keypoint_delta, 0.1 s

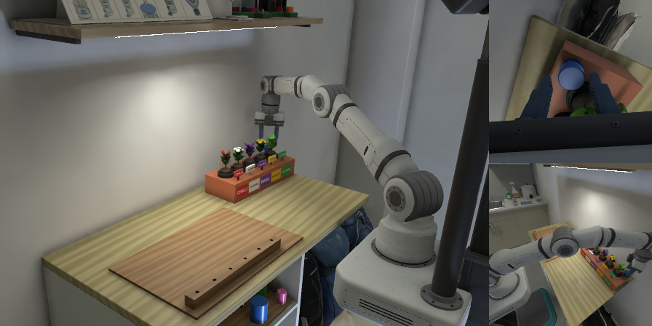R 113 549 1726, 0 100 0, 99 0 -15, 44. Base. Camera 665, 1 35 94, 100 -3 0

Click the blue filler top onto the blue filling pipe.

R501500501539501493460501505
